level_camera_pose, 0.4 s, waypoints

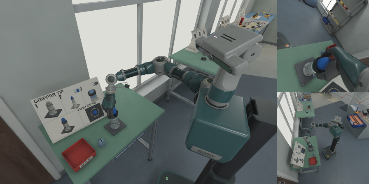R -158 706 648, 0 100 1, -14 1 -99, 49, tips 13 11 125, 24 77 126, 6 74 125, -10 40 59, -21 40 54. Base. Camera 844, 1 63 78, 100 -1 0
R460676412500600501486501401049t500500500i500500500m500500500r500500500l500500500 B500500500

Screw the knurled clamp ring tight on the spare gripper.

R461676412500600500427500432034t507520498i498489498m500491498r500501498l500502498
